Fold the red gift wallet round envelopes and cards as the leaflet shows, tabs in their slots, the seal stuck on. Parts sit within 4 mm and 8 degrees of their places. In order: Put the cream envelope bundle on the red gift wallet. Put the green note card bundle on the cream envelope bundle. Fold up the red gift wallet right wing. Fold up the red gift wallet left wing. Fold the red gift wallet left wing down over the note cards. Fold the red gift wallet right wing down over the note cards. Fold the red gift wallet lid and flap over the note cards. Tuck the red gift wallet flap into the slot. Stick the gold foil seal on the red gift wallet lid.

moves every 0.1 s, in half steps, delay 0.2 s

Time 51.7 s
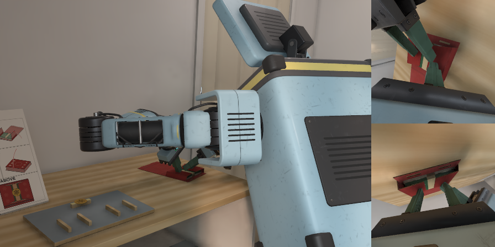C511 R502605582426565517464483408050e617565594 L495607579528586543453551428000e439554490

L494500495
L494500495
R504518504500502496500 L496500496
R502520502507502493500
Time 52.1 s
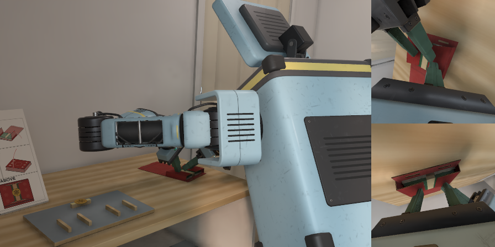C511 R501605582426565517465483408050e616565594 L495607578527586542453550428000e439553490

R502522500513500489500
R502522500517500488500
R502522500517502490500 L500500502
L500494502
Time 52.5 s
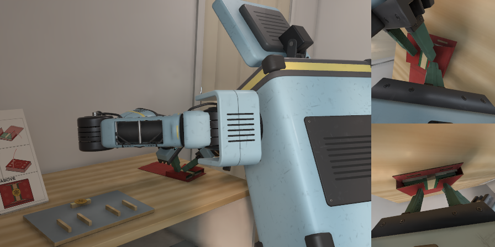C511 R501606582428565523464493407050e615564594 L494607577527587542453550428000e439553489

L498484502500502500500
L492468503498506504500
L477460510495516510500
L448470523488540525500
